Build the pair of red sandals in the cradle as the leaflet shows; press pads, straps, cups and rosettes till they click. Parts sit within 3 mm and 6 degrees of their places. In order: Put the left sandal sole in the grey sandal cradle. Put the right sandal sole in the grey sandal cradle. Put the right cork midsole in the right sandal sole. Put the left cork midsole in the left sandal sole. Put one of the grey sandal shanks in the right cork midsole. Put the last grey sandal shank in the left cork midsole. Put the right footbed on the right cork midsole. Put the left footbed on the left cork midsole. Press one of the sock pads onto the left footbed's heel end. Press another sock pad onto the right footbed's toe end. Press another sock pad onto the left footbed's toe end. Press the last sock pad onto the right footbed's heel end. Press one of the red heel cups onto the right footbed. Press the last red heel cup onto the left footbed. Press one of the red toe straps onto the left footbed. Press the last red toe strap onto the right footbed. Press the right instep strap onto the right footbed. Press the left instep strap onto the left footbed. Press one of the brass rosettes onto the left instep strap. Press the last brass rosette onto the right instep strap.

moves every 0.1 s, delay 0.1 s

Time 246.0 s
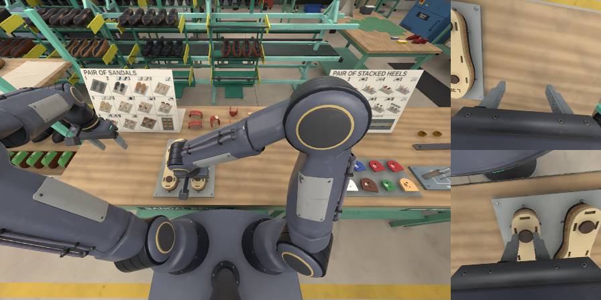C557 R474644312500598519400500501025e536540289 L393625335500600500400500496075e421537268 E500556

hold
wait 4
R502500499
hold
hold
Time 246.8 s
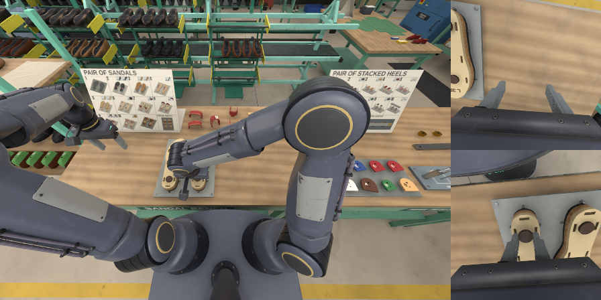C557 R474645312500598519400500501025e536540289 L392625335500600500400500496075e421537268 E500556

hold
R501502499
R501504499
R501505499
R501505499e499503505
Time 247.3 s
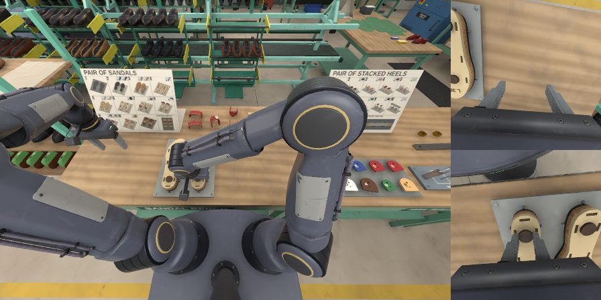C557 R474646312500598519400500501025e535540290 L392625335500600500400500496075e421537268 E500556

R501506499500500501500
R501506500
R501504499
hold
hold
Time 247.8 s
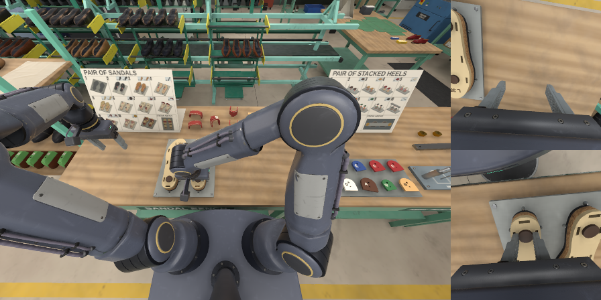C557 R474647312500598519400500501025e535541291 L392625335500600500400500496075e421537268 E500556

R502501499
R502498499
hold
R501498499
hold
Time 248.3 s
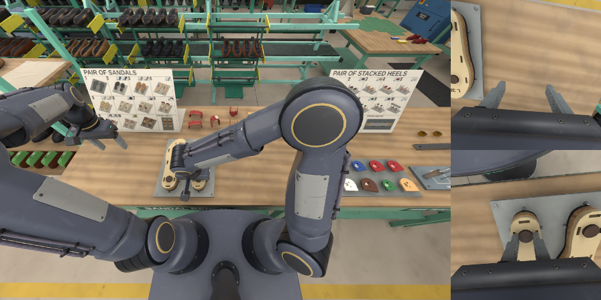C557 R474647312500598519400500501025e535541291 L392625335500600500400500496075e421537268 E500556

hold
hold
R500500499500501500515
hold
R501500499
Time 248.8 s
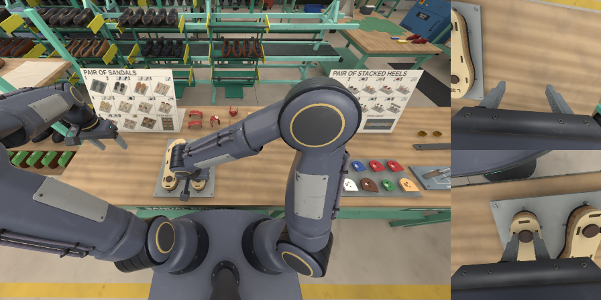C557 R474647312500598519400500502025e535541291 L392625335500600500400500496075e421537268 E500556

hold
hold
hold
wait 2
R501494500
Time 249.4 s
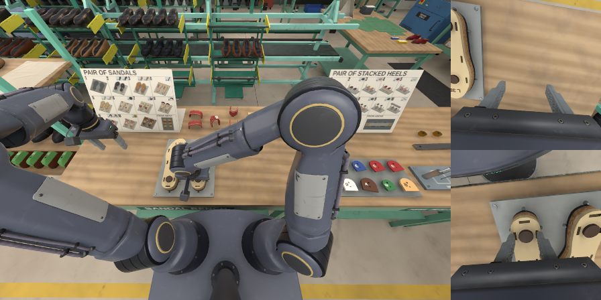C557 R474647312500598519400500502040e535541291 L392625335500600500400500496075e421537268 E500556

R502489501
R506488509
R511489519
R516490530499499500500
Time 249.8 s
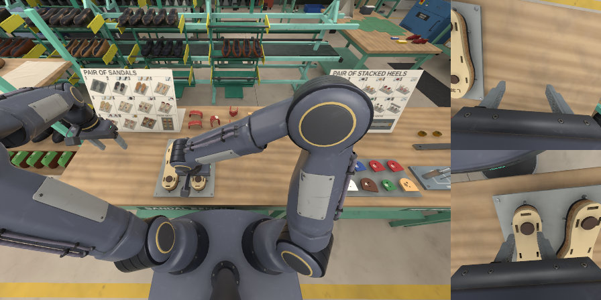C557 R476643315500598519400500502040e538540291 L393625335500600500400500496075e421537268 E500556

R520492538498499500521
R522495542497500500500
R522495543497500500500
R522496543497500500500
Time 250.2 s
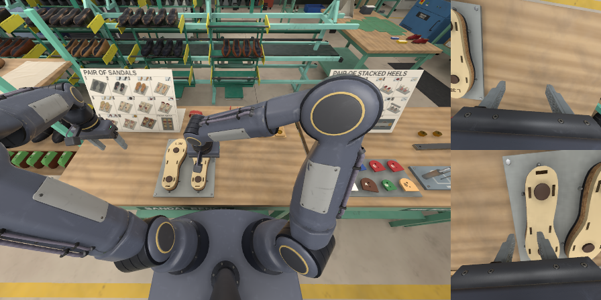C557 R484640332500599515400500501043e545542295 L392625335500600500400500496075e421537268 E500556

R522497543497500500500
R522497543497500500500
R523497544497500500500
R523498544497500500500e509517522
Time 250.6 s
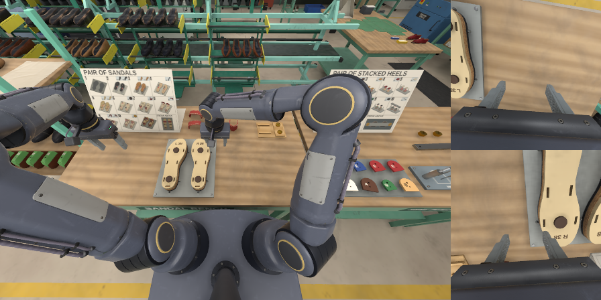C557 R494639352500600510400500501061e551546303 L392625335500600500400500496075e421537268 E500556

R522498543497500500500
R523498544497500500500
R522499543497500500500
R522501541497500500500
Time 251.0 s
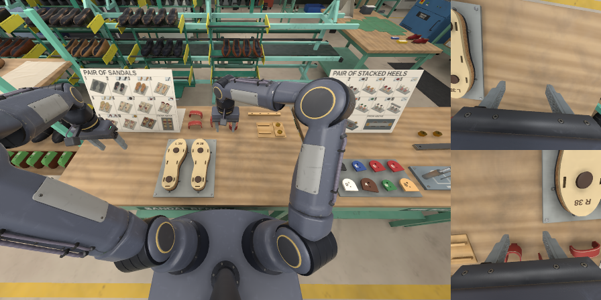C557 R504638371500600504400500501061e554554312 L392625335500600500400500496075e421537267 E500556

R521502539498500500500
R518503534499500500500
R513504526499500500500
R509503517
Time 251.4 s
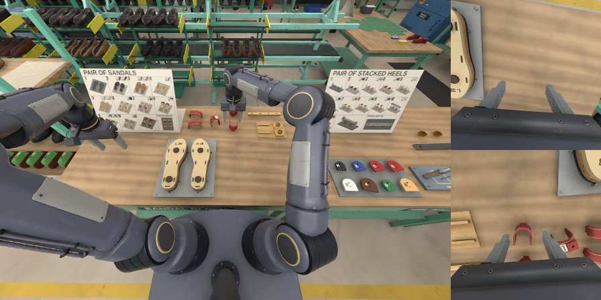C557 R512640387500600500400500501061e553564321 L392625335500600500400500496075e421537267 E500556

R506503510
R504502505
R503501503
hold
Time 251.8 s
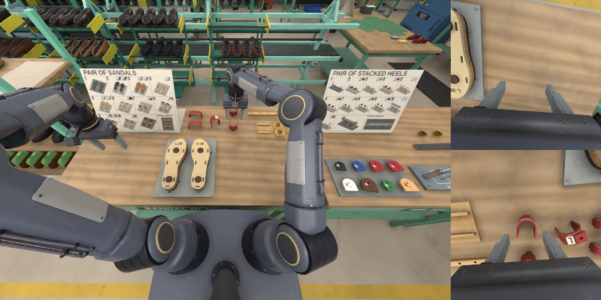C557 R514641392500600500400500501061e552569324 L392625335500600500400500496075e421537267 E500556

hold
hold
R500503499500503500500
R500507500500506500500
R500511500500508500500
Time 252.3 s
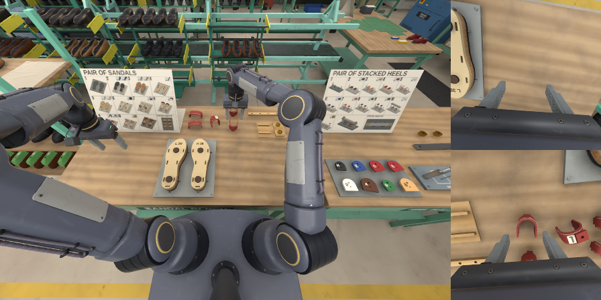C557 R514642392500600500400500503061e551569324 L392625335500600500400500496075e421537267 E500556

R500514499500509500500
R500516499500506500500
R501516499
R501513499
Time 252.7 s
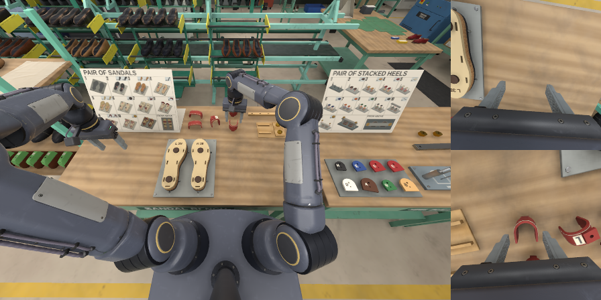C557 R514648393500600500401500514061e551571326 L392625335500600500400500496075e421537267 E500556

R501509499
hold
hold
R500499499501500500460
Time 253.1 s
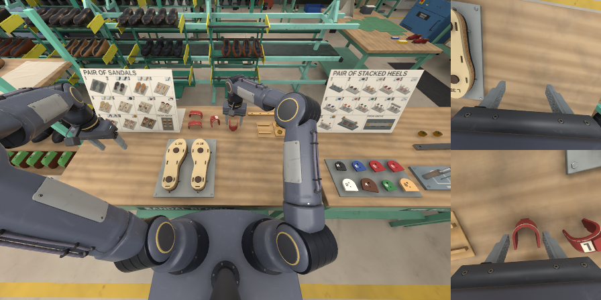C557 R514653392500600500401500514061e551573326 L392625335500600500400500496075e421537267 E500556

R500499499501500500460
R501499499500500500460
R501499499500500500460
R501499499500500500490
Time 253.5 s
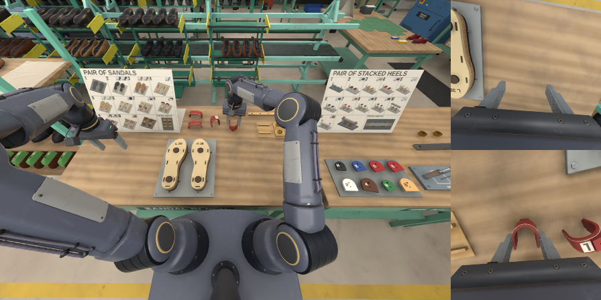C557 R514652392500600500401500514046e551572326 L392625335500600500400500496075e421537267 E500556

R501499499500500500490
R501499499500500500490
R500495499
R500490499
R501482499
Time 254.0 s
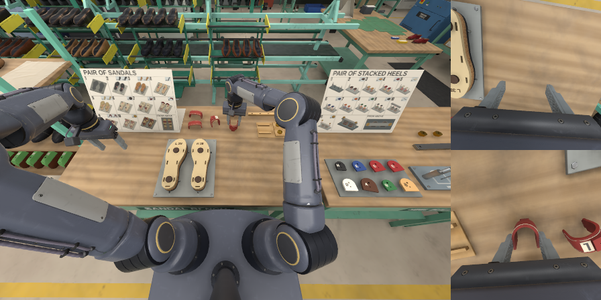C557 R514652392500600500401500514045e550572326 L392625335500600500400500496075e421537267 E500556

R501478499
R501481499
R501487499
R501494499
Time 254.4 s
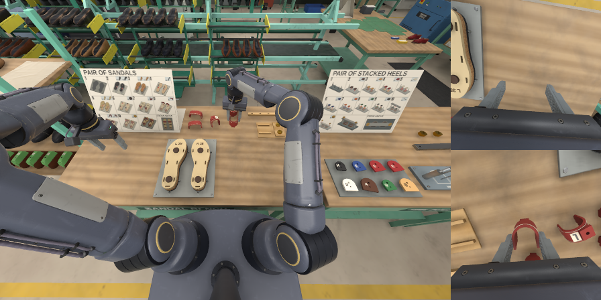C557 R514644393500600500401500514045e550570325 L392625335500600500400500496075e421537267 E500556

hold
R501499499
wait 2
R498498494e504499499
R495495488
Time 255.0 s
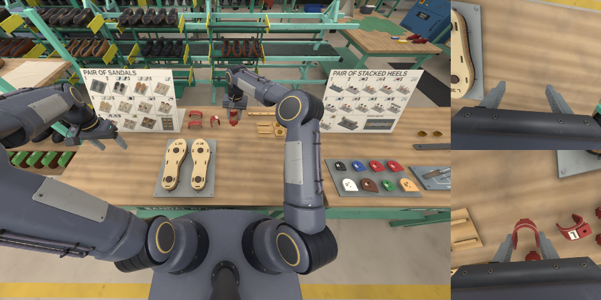C557 R514642393500600500401500514045e550569324 L392625335500600500400500496075e421537267 E500556

R491492478
R487490468500499500500
R483489460
R480488455500498500500
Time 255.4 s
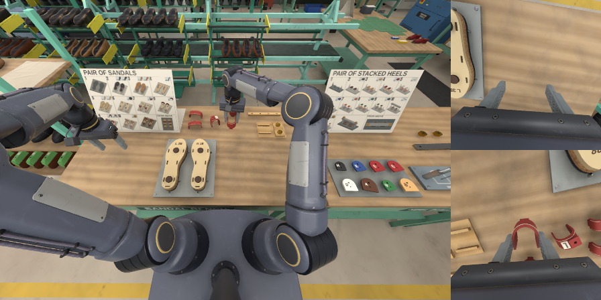C557 R509640384500600500401500513045e552563320 L392625335500600500400500496075e421537267 E500556

R479488455
R479488454499498501500
R479489453499497501500
R479490453500497500500
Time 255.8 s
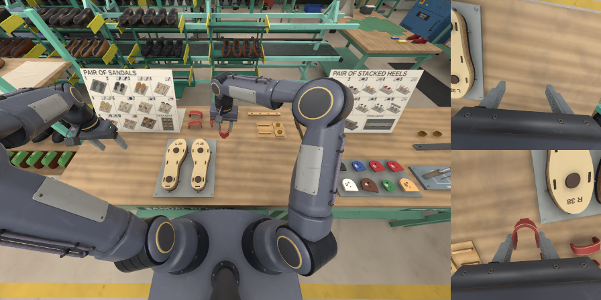C557 R500635365500600501401500511045e552553310 L392625335500600500400500496075e421537267 E500556

R479491453500498500500
R479492454499498500500
R479493453499497500500e497491487
R479495453
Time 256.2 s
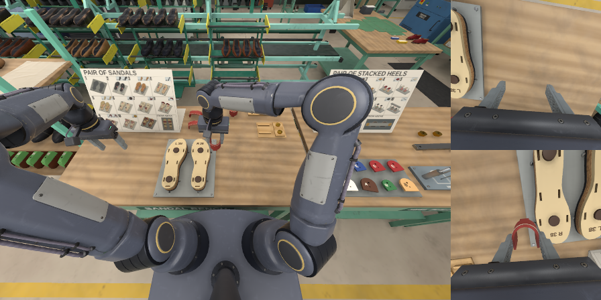C557 R490631345500600500400500507045e551546302 L392625335500600500400500496075e421537268 E500556

R480499454500498500500
R480503455500497500500
R481508458
R483512462499499501500
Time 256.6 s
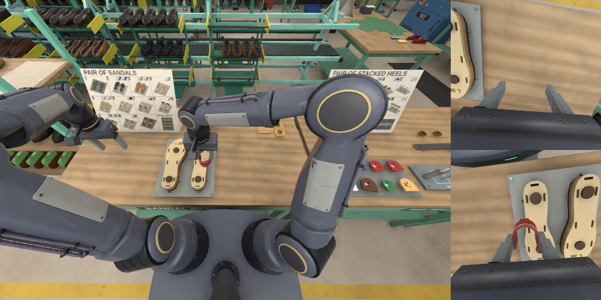C557 R481631325501600501400501503045e547542296 L392625335500600500400500496075e421537268 E500556

R488515472499499501500
R493515482
R497511490
R499506495
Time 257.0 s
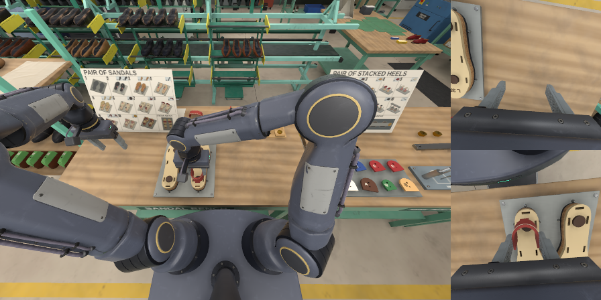C557 R475637312500600500400500501045e542542295 L392625335500600500400500496075e421537268 E500556

R500503496
R500502497
hold
hold
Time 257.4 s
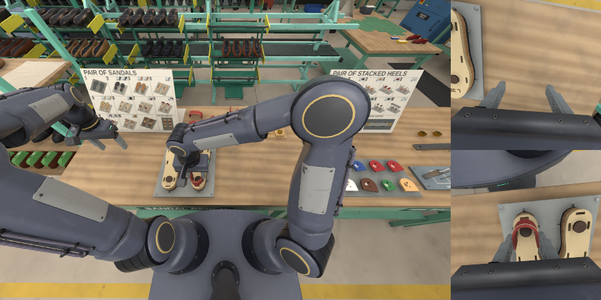C557 R474640310500600500400500501045e540542295 L392625335500600500400500496075e421537268 E500556

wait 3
R501502500
R502505500501499500500
R502507499
R501506499
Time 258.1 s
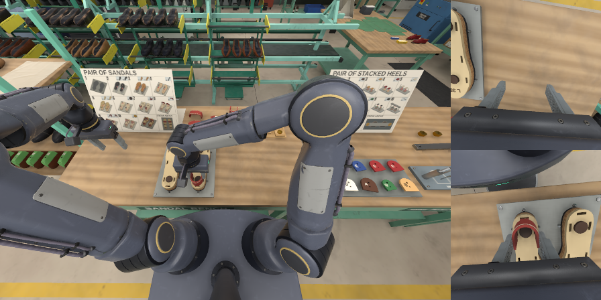C557 R474641311500600500400500501045e540543295 L392625335500600500400500496075e421537268 E500556

R501507499
R501508499
hold
hold
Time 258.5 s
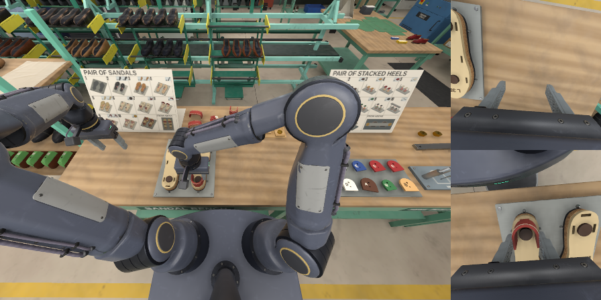C557 R474644311500600501400500501045e539543296 L392625335500600500400500496075e421537268 E500556

hold
R501501499
R501499499
R501498499
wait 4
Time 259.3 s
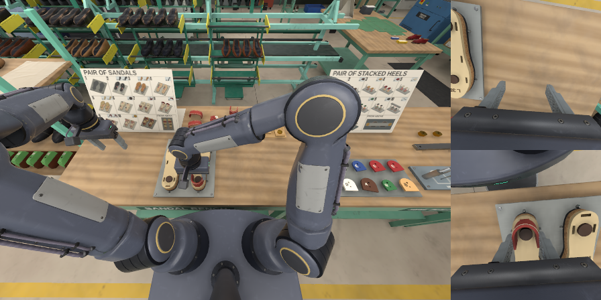C557 R474644311500600500400500501045e539543296 L392625335500600500400500496075e421537268 E500556

R501499499500500500517
R501500499
hold
R501500499
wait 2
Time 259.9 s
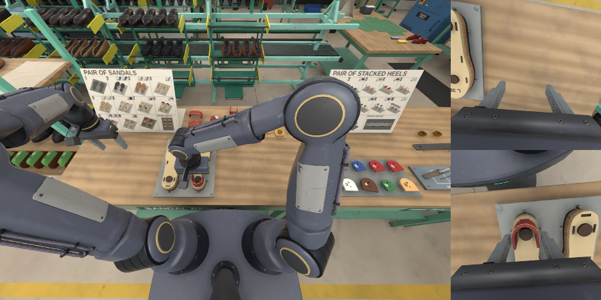C557 R474644311500600500400500501062e539543296 L392625335500600500400500496075e421537268 E500556

hold
hold
R501495499
R501490499
R502484498
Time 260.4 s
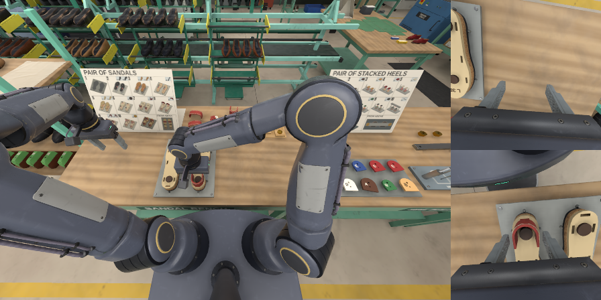C557 R474642311500600500400500501062e539543296 L392625335500600500400500496075e421537268 E500556

R504479497
R508475494
R513473491
R515474490
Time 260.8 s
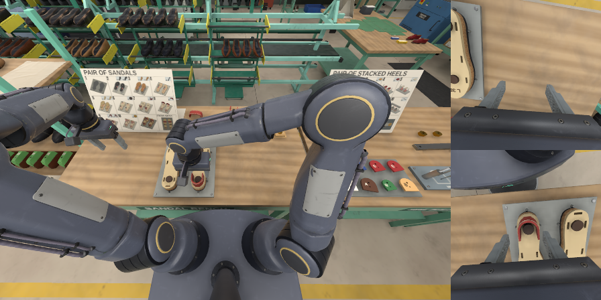C557 R476633309500600500400500501062e544540292 L393625335500600500400500496075e421537268 E500556

R513479491
R510486494
R507493495
hold
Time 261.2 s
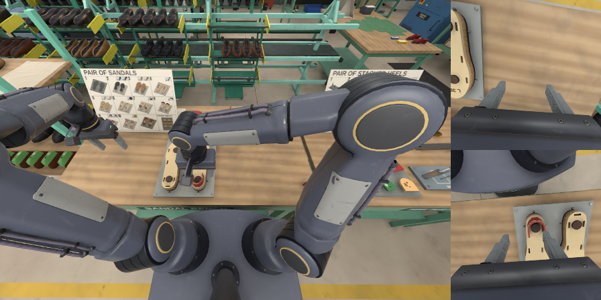C557 R481625306500600500400500500062e551537287 L392625335500600500400500496075e421537268 E500556

hold
hold
B500504500
B501516499
B502530499
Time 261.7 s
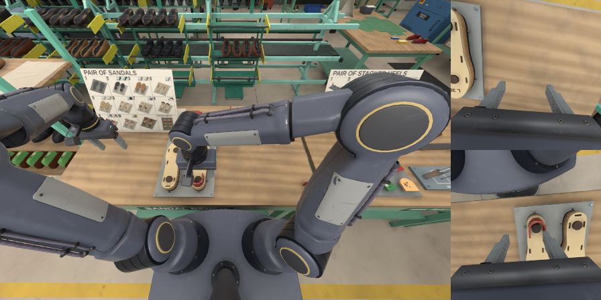C557 R481625306500600500400500501062e551537286 L392625335500600500400500496075e420537268 E500556

B502535499
B501528499
B500513500
hold
